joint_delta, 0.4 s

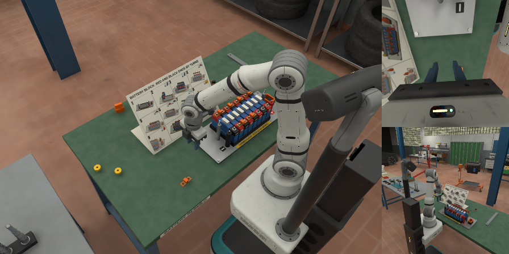R joints -26 9 127 0 44 118, 406 168 118, 0 0 -100, -100 3 0, 36. Torso joints 462. Base. Camera -140 691 1117, 47 -44 -76, -69 -72 -1

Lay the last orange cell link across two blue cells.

R348554513507434611500 B500500500
